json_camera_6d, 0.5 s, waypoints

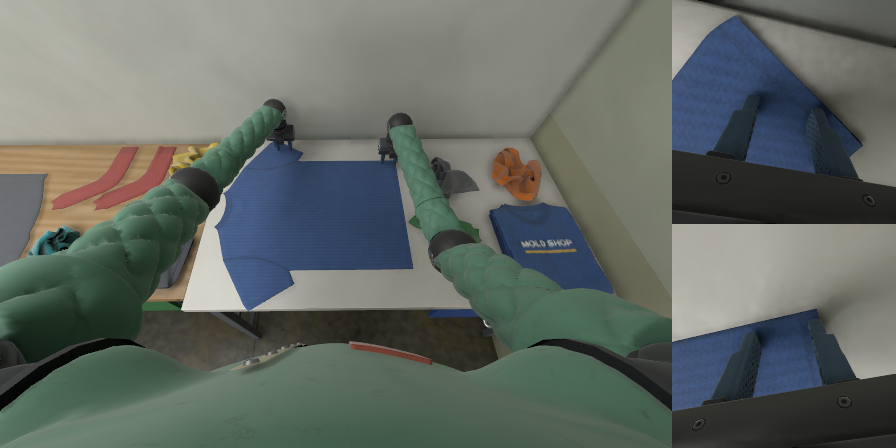R 222 -268 1140, 0 36 93, 100 1 0, 44. L -225 -333 1178, 0 36 93, 100 1 0, 44. Base. Head 0 58. Camera 1674, 0 -52 -85
{"right": {"position": [0.222, -0.268, 1.140], "rotation": [0.005, -0.932, 0.362, 1.000, 0.006, 0.002], "gripper": 0.044}, "left": {"position": [-0.225, -0.333, 1.178], "rotation": [0.013, -0.933, 0.359, 1.000, 0.013, -0.003], "gripper": 0.044}, "base": [0.000, 0.000, 0.000], "head": [0.001, 1.013]}

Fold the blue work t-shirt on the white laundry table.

{"right": {"position": [0.222, -0.264, 1.145], "rotation": [0.005, -0.932, 0.363, 1.000, 0.006, 0.002], "gripper": 0.044}, "left": {"position": [-0.225, -0.330, 1.184], "rotation": [0.012, -0.934, 0.358, 1.000, 0.012, -0.003], "gripper": 0.044}, "base": [0.000, 0.000, 0.000], "head": [0.002, 1.013]}
